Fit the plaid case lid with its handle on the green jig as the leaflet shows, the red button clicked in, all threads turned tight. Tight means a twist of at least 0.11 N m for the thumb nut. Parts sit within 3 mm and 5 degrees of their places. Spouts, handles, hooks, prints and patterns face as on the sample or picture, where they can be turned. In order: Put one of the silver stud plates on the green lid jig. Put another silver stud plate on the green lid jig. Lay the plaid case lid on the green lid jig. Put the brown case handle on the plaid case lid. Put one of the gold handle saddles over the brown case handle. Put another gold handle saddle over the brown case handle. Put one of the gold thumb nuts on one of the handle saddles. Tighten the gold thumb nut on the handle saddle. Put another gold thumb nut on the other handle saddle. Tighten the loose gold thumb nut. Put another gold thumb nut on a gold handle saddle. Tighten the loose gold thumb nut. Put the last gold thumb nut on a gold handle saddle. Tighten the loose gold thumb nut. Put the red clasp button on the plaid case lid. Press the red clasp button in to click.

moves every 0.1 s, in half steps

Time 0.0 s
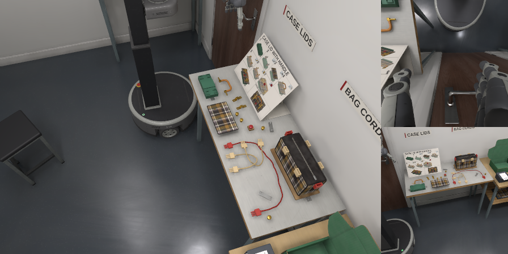C557 R570774633500600500479500598153t500408676i530590678m500590678r470590678e520718717

hold
B500500499
B500500496
B500500491
B500500486
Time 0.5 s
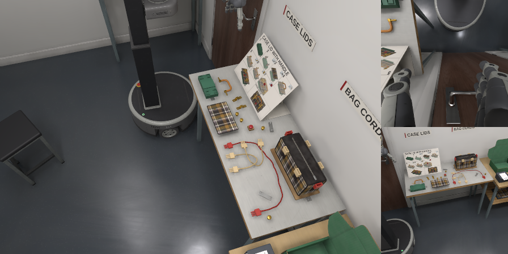C557 R569774631500600500481500598153t500408676i530590678m500590678r470590678e521718716

B500500481
B500500477
B500500473
R500500497 B500500470
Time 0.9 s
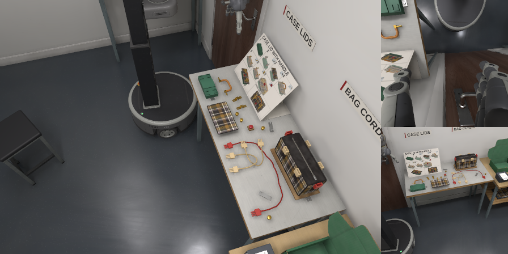C557 R568774622500600500487500599153t500408676i530590678m500590678r470590678e526718710

B500500466
B500500461
B500500457
B500500453
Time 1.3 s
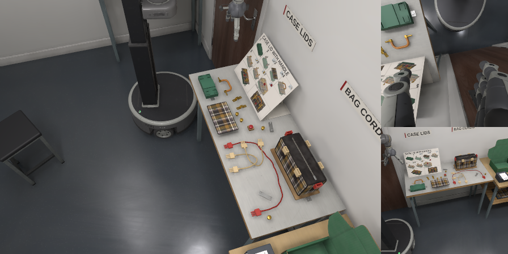C557 R565774607500600500499500600153t500408676i530590678m500590678r470590678e533718699

B500500450
B500500446
B500500443
B500500440
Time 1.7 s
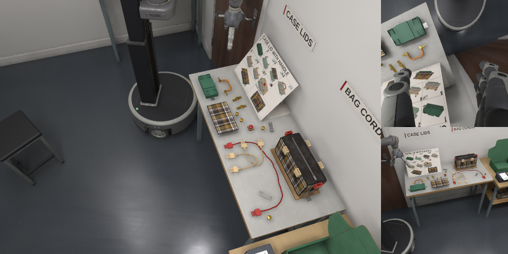C557 R557774586500600500516500599153t500408676i530590678m500590678r470590678e541718683

B500500437
B500500434
B500500431
R499500498 B500500428
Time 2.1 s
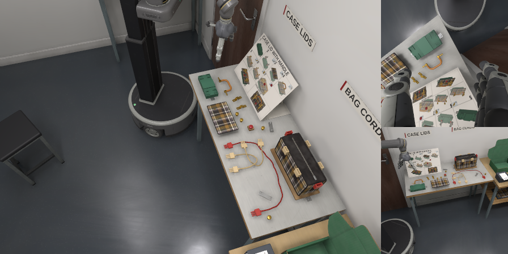C557 R543774563500600500535500594153t500408676i530590678m500590678r470590678e547718661

B500500426
B500500424
B500500423
B500500421
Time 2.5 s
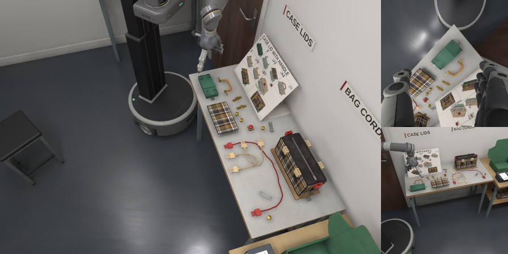C557 R521774541500600500556500583153t500408676i530590678m500590678r470590678e548718635

B500500419
B500500417
B500500416
B500500416
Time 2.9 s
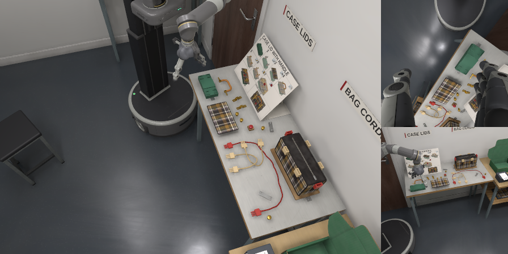C557 R492774523500600500575500566153t500408676i530590678m500590678r470590678e542718608

B500500415
B500500415
B500500414
B500500414
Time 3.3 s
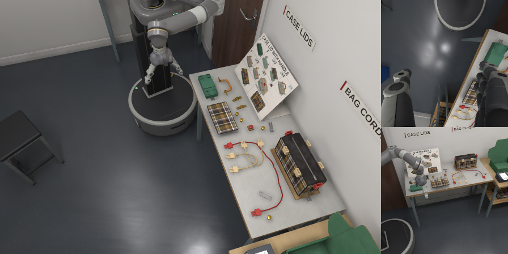C557 R458774513500600500590500544153t500408676i530590678m500590678r470590678e528718582

B500500415
B500500416
B500500417
B500500418
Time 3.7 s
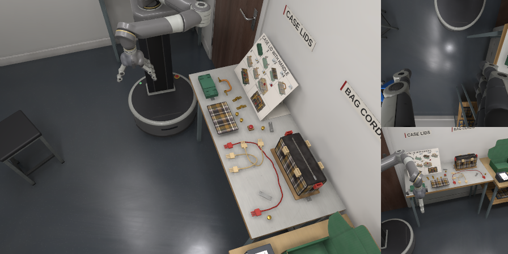C557 R424774513500600500598500519153t500408676i530590678m500590678r470590678e509718560

B500500419
B500500420
B500500421
B500500424
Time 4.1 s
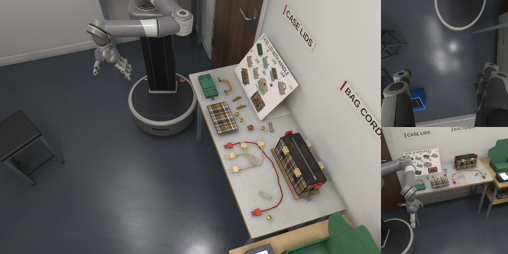C557 R392774520500600500600500494153t500408676i530590678m500590678r470590678e486718545

B500500427
B500500429
B500500431
B500500434
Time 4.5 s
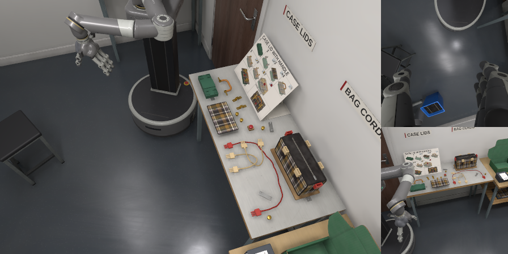C557 R365774534500600500596500472153t500408676i530590678m500590678r470590678e463718537

B500500437
R502500500 B500500440
B500500443
B500500446
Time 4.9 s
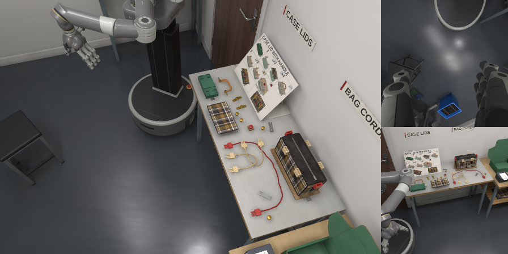C557 R346774549500600500589500455153t500408676i530590678m500590678r470590678e443718534

B500500450
B500500454
B500500457
B500500461
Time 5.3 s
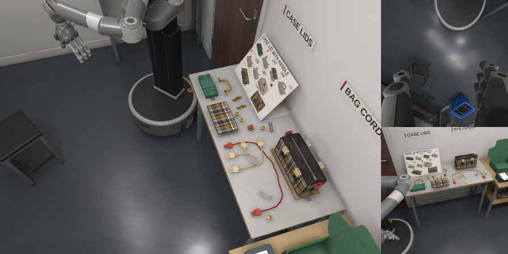C557 R333774564500600500581500442153t500408676i530590678m500590678r470590678e427718535

B500500466
B500500470
R502498498 B500500474
B500500478
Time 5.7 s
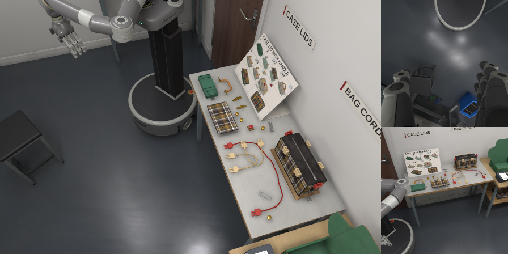C557 R327774573500600500576500435153t500408676i530590678m500590678r470590678e416718536

B500500482
B500500487
B500500491
hold
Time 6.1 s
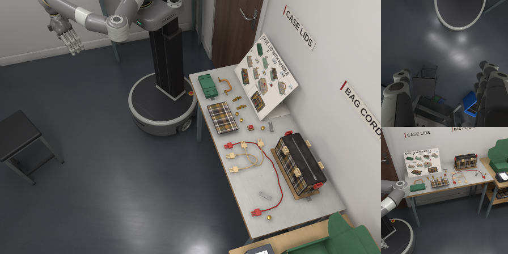C557 R323774579500600500573500431153t500408676i530590678m500590678r470590678e412718537

B501500500
B505500505
B510500510
B515500515
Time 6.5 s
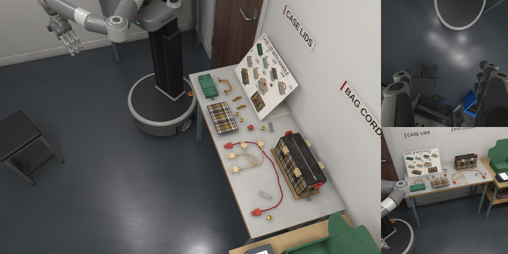C557 R323774577500600500573500432153t500408676i530590678m500590678r470590678e412718536

R500502498 B520500520
B524500525
R500500498 B528501529
R500500498 B533501533
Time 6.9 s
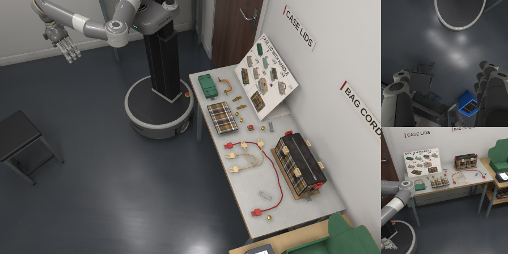C557 R321774560500600500578500438153t500408676i530590678m500590678r470590678e413718526

B538501536
B542501540
R500500498 B545502545
B549502549
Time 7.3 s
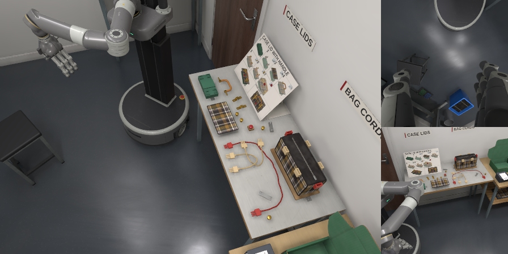C557 R320774532500600500585500448153t500408676i530590678m500590678r470590678e416718510

B553503551
B556503554
B559503557
R502500500 B562503559
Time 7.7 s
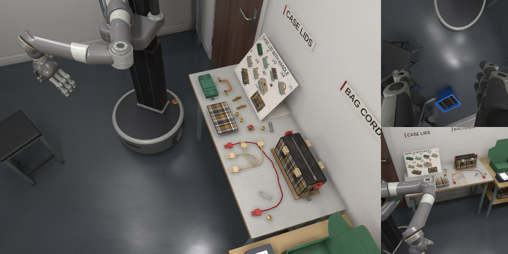C557 R324774499500600500592500461153t500408676i530590678m500590678r470590678e423718489

B565504563
B567504565
B568504566
B570505567
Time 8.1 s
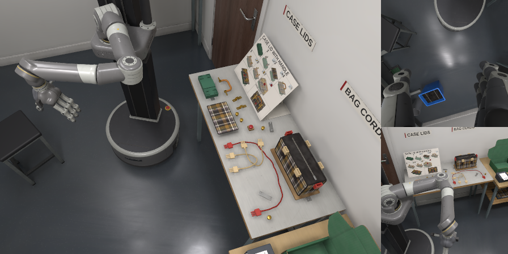C557 R340774451500600500598500482153t500408676i530590678m500590678r470590678e437718466

B571505569
B572505568
B573505569
B573505570
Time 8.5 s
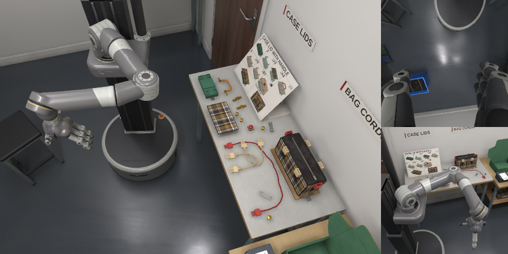C557 R365774409500600500600500504153t500408676i530590678m500590678r470590678e456718444

B573505570
B573506570
B572506570
R503500500 B571505567
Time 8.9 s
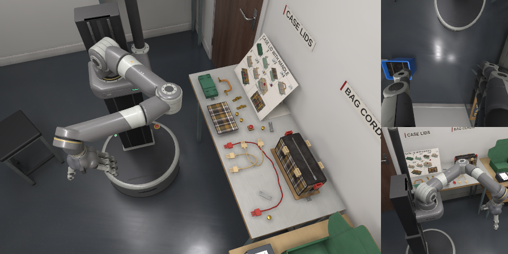C557 R399774373500600500596500527153t500408676i530590678m500590678r470590678e480718428

B570505564
B568505565
B566505563
B564505560
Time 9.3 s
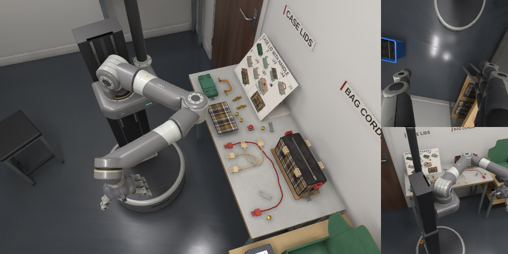C557 R438774346500600500589500546153t500408676i530590678m500590678r470590678e506718417

B561504557
B558504554
B555504551
B552503547
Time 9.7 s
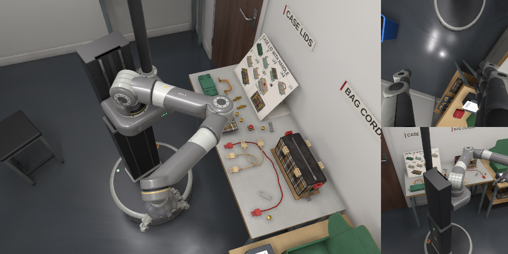C557 R476774331500600500579500562153t500408676i530590678m500590678r470590678e529718413

R498500501 B549503542
B545502539
B541502535
B536502531
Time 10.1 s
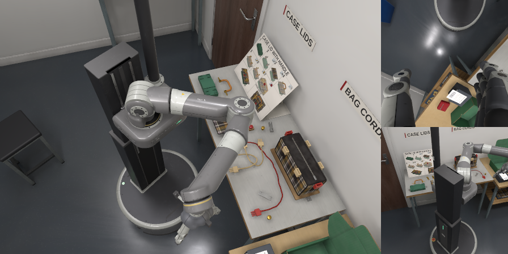C557 R506774323500600500570500572153t500408676i530590678m500590678r470590678e548718411

B532501527
B528501521
B524501518
R498498498 B519500513
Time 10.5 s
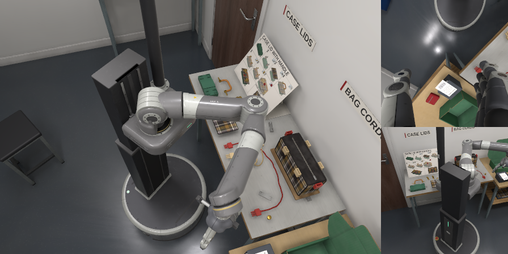C557 R525774321500600500563500578153t500408676i530590678m500590678r470590678e559718413

B514500509
B509500507
B504500504
B501500506
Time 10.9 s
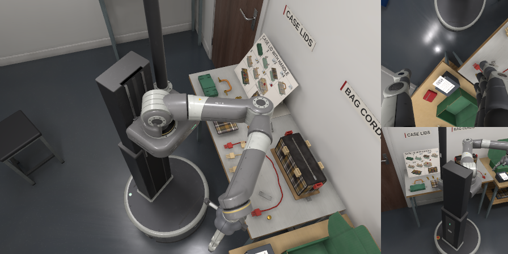C557 R531774319500600500562500579153t500408676i530590678m500590678r470590678e563718411

B500500516
B500500529
R502500504 B500500541
R502500504 B500500551
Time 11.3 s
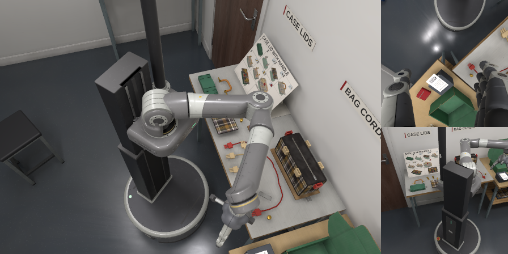C557 R539774325500600500555500583153t500408676i530590678m500590678r470590678e564718420

B500500560
B500500567
B499500572
B499500574
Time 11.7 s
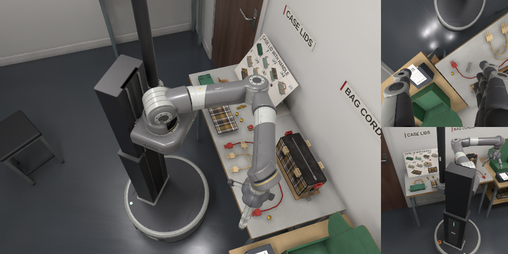C557 R558774344500600500537500593153t500408676i530590678m500590678r470590678e563718442

R500500500 B500500574
B500500572
B499500567
B499500561
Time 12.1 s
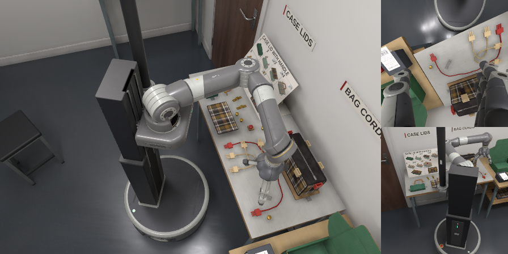C557 R572774366500600500519500598153t500408676i530590678m500590678r470590678e557718466

B499500552
B500500541
R499500497 B500500529
B500500517
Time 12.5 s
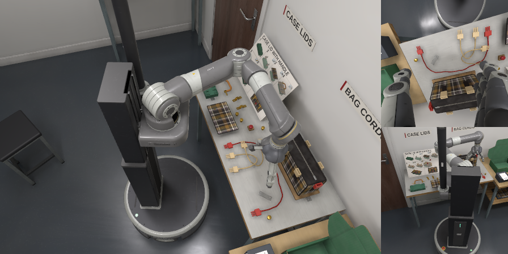C557 R580774385500600500503500600153t500408676i530590678m500590678r470590678e551718479

R498500496
R499500497
hold
hold
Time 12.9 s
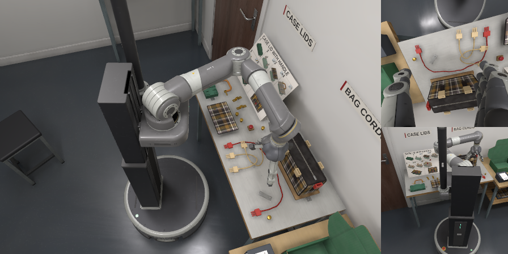C557 R580774386500600500502500600153t500408676i530590678m500590678r470590678e551718480

hold
E505500
E524501
E554503
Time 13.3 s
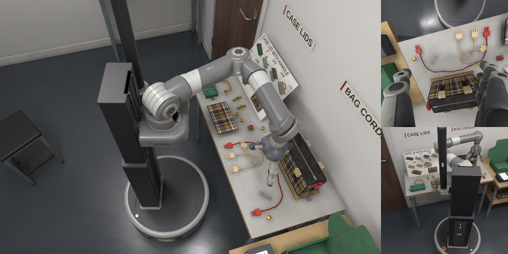C557 R580774386500600500502500600153t500408676i530590678m500590678r470590678e551718480

E588506
E616507
E633508
E636508
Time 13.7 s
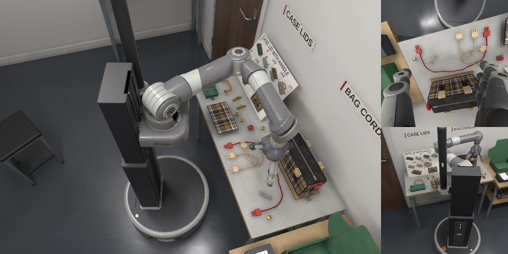C557 R580774386500600500502500600153t500408676i530590678m500590678r470590678e551718480

E625508
E602506
E568504
hold
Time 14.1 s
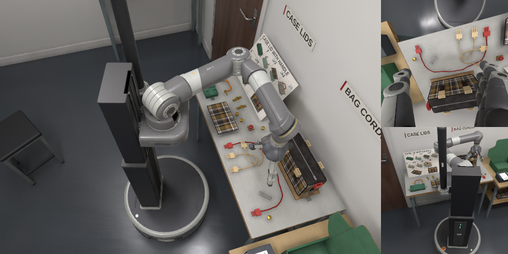C557 R580774386500600500502500600153t500408676i530590678m500590678r470590678e551718480

hold
hold
hold
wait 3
Ri500503499r500503499
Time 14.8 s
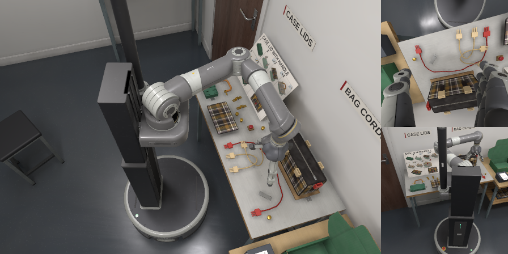C557 R580774386500600500502500600153t500408676i530590678m500590678r470590678e551718480

Ri500513494r500513494
Ri500520490r500520490
Ri500527483r500527483
Ri500521485r500521485
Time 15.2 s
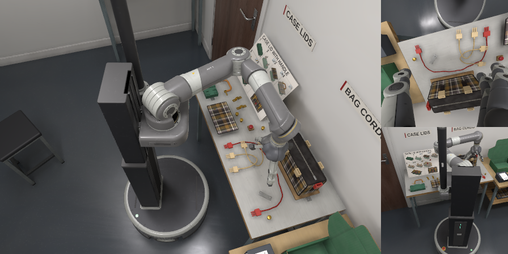C557 R580774386500600500502500600153t500407676i530615665m500590678r470615665e551718480

Ri500513489r500513489
Ri500507494r500507494
hold
Rt500501500m500499500
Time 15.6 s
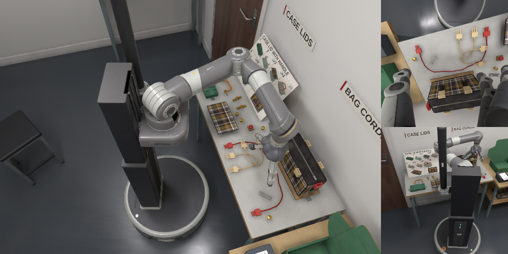C557 R580774386500600500502500600153t500407676i530625657m500590678r470625657e551718480

R500508496500494500500t500509500m500491500
R502520492500488500500t500512500m500488500
R504526490500484500500t500511499m500489499
R506528488500480500500t500509499m500490499
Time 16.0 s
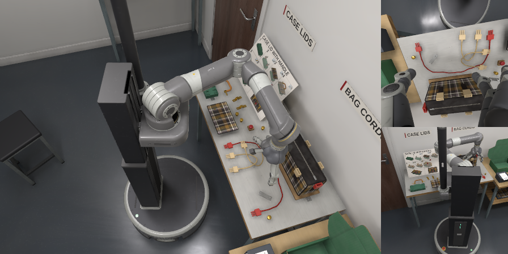C557 R581778385500600500494500600136t500419676i530625657m500578678r470625657e552719479

R506532488500478500500t500507500m500489500
R506538486500474500500t500507500m500488500
R506542484500472500500t500507500m500488500
R508544482498470498500t500507500m500488500
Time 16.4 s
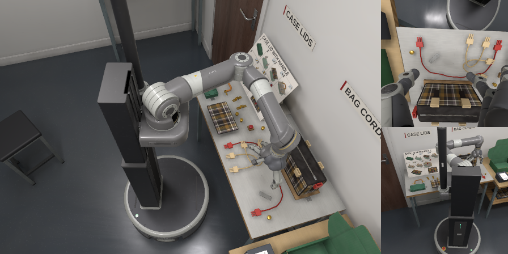C557 R582787381500600500472499596111t500428676i530625657m500562678r470625657e553722476

R508544482498470498500t500508500m500488500
R506544482500470500500t500508499m500488500
R506546482500470500500t500509499m500488500
R508546484500472498500t500509500m500488500
